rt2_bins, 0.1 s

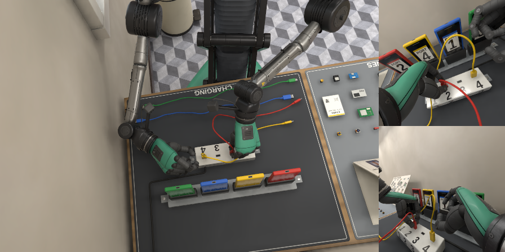R 547 -84 124, -2 86 -51, 77 34 54, 16, tips 17 25 106, 17 69 108, 7 44 74, -10 40 66, -22 39 59. L 497 19 59, 8 -24 -97, -95 -30 -1, 0, tips 15 -37 124, 17 -55 125, 7 -45 64, -10 -42 57, -22 -41 51. Base. Camera 771 2 1021, -34 -13 -93, -10 99 -10

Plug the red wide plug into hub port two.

0 128 128 128 128 128 128 213 128 128 128 128 128 128 128 128 128 128 128 128 128 128 128 128 128 128 128 128 128 231 127 133 128 128 123 129 128 127 129 128 128 131 128 129 129 128 128 128
